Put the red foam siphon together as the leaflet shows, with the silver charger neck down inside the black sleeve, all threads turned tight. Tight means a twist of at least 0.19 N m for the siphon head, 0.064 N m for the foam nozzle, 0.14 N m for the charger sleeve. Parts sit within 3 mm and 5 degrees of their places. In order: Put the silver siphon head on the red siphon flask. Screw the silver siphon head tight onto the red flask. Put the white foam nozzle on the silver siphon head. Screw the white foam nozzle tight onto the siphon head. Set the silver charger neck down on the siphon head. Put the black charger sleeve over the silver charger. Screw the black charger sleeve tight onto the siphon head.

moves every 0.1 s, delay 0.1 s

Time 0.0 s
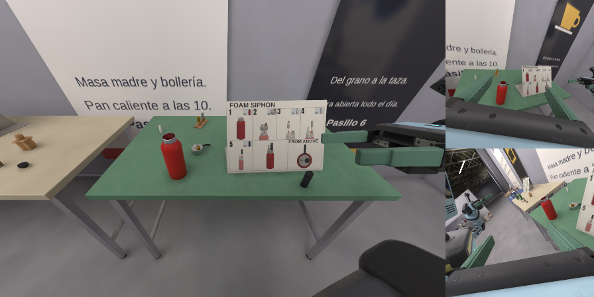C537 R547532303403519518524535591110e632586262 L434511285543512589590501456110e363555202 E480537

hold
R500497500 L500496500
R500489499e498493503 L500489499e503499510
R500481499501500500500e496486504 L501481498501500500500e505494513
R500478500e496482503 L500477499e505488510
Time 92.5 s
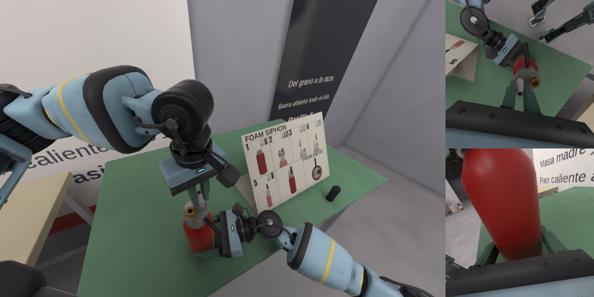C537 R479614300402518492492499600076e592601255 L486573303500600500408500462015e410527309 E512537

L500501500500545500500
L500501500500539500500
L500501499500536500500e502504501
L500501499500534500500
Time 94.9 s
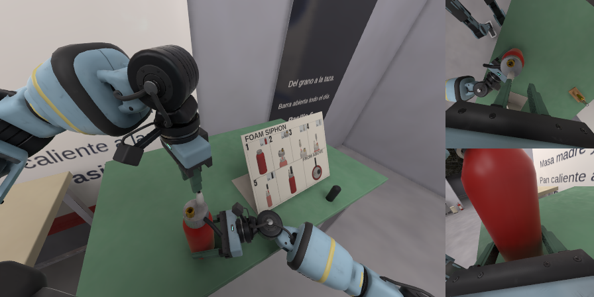C537 R479614300402518492492500600076e592601255 L481562308502600504431499572033e407527308 E512537

L468512532502450494500e464508484
L468513532502450493504e465507482
L468513531502450491500
L468513531501450490500
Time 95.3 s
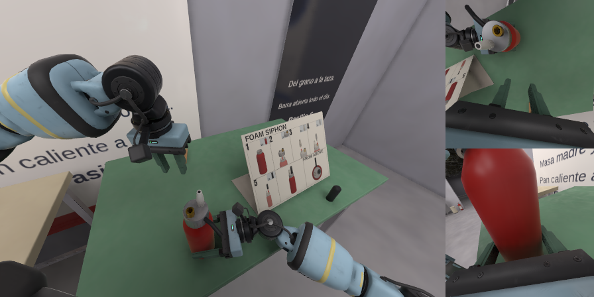C537 R479614300402518492492500600076e592601255 L467567322507599510400507505037e392530301 E512537

L468512532500451490500
L468513532500451489504
L469513532499451488500e480509483
L468512532498451486500e482507483
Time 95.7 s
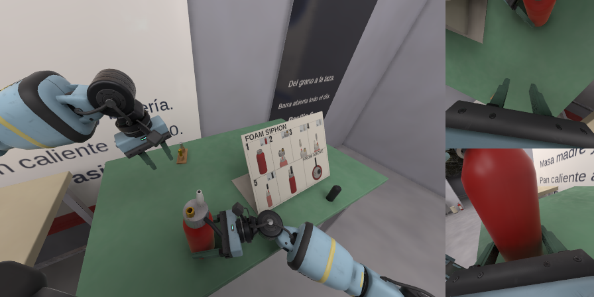C537 R479614300402518492492500600076e592601255 L453573336513598518426521437041e380536293 E512537

L468512532498451485500e484508484
L468513531497452485503e485509485
L468512531496452484500e489508488
L468511532496453483500e490507488
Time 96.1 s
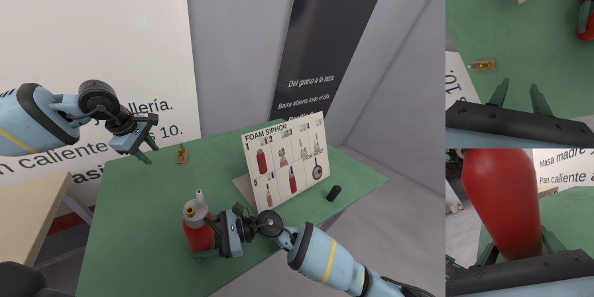C537 R479613299402518492492500600076e592600255 L439578349518595525493527404044e373538286 E512537

L469511531496455483500
L471512529495457483503
L477510523495465486500
L482507518497473489500
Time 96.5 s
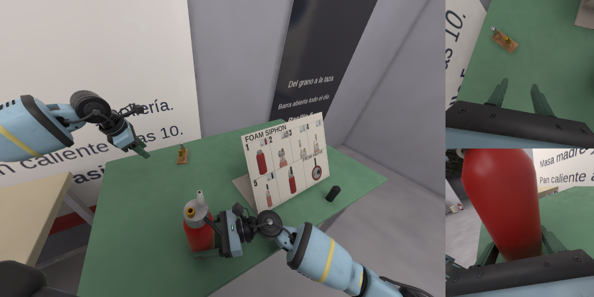C537 R479615300402518492492500600076e592601255 L425584363523592532559513421047e370543282 E512537

L485506515498478490500
L487505512498482491500
L492502507498490495500
hold
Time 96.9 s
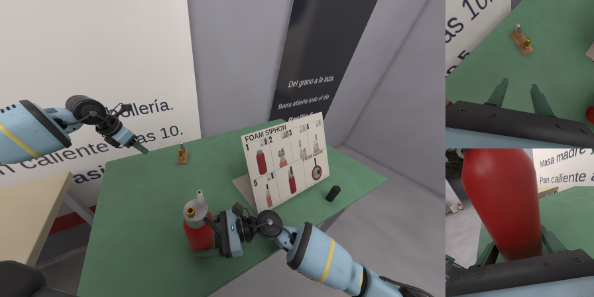C537 R479614300402518492492500600076e592601255 L419587369525590536582500443047e369545282 E512537

hold
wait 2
R499500499 B501500500
R498500498 B502499500
R497500497 B503498500
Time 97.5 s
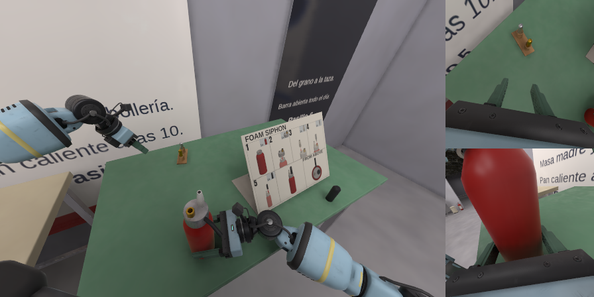C537 R479614300402518492492500600076e592601256 L419587369525590536582500443047e369545282 E512537

R495500496 B505497500
R494500494 B506496500
R493500493 B507495500
R493500492 B508494500
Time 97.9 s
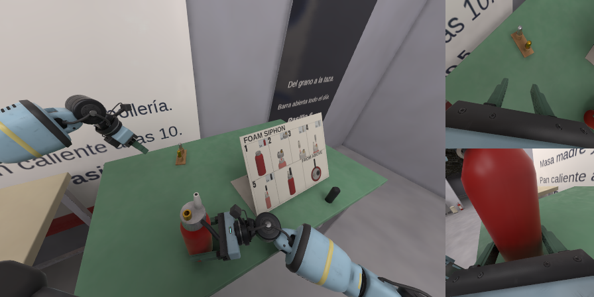C537 R477614298402518492492500600076e592602255 L419587369525590536582500443047e369545282 E512537

R492500491 L500500500 B510493500
R491500491 B511493499
R491500490 B512493499
R490500490 B512492500
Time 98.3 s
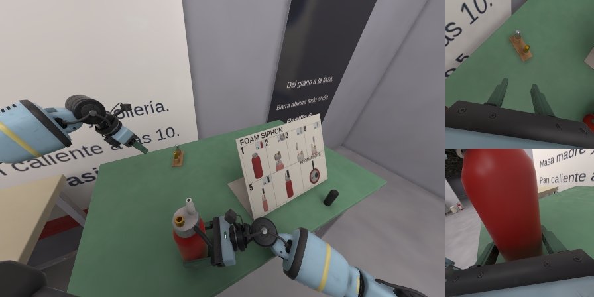C537 R474615295402518492492500600076e591602255 L419587369525590536582500443047e369545282 E512537

R490500490 B512492500
R490500489 B513492500
R489500488 B514491500
R489500488 B514491500
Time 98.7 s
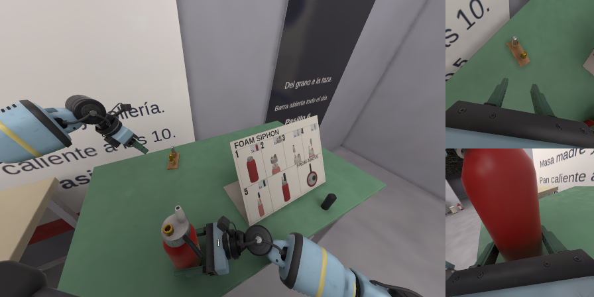C537 R469615290402518492492500600076e589603256 L419587369525590536582500443047e369545282 E512537

R489500488 B514491499
R489500488 B514491499
R489500489 B513491500
R490499489 B513491500
